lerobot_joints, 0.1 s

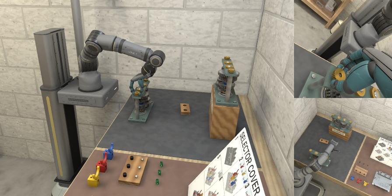R joints 58 49 55 77 -29 110 -163, 394 -172 987, 0 0 -100, -95 31 0, 23, tips 14 22 104, 20 57 105, 5 57 105. Torso joints 555. Base. Camera 681 -1293 1478, -19 89 -41, 98 21 0
{"j1.pos": 58.3, "j2.pos": 48.5, "j3.pos": 55.2, "j4.pos": 77.5, "j5.pos": -29.5, "j6.pos": 109.6, "j7.pos": -163.4, "grip.pos": 28, "thumb_x.pos": 14.0, "thumb_y.pos": 22.2, "thumb_z.pos": 104.2, "index_x.pos": 20.0, "index_y.pos": 57.5, "index_z.pos": 105.2, "middle_x.pos": 5.4, "middle_y.pos": 57.4, "middle_z.pos": 105.3, "t1.pos": 554.7, "forward.pos": 0.0, "left.pos": 0.0, "turn_left.pos": 0.0}

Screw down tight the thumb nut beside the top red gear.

{"j1.pos": 60.6, "j2.pos": 48.2, "j3.pos": 53.7, "j4.pos": 76.6, "j5.pos": -21.7, "j6.pos": 106.9, "j7.pos": -152.2, "grip.pos": 8, "thumb_x.pos": 13.9, "thumb_y.pos": 38.7, "thumb_z.pos": 99.4, "index_x.pos": 19.2, "index_y.pos": 49.6, "index_z.pos": 103.3, "middle_x.pos": 5.4, "middle_y.pos": 49.4, "middle_z.pos": 102.5, "t1.pos": 554.8, "forward.pos": -0.1, "left.pos": 0.0, "turn_left.pos": 0.0}
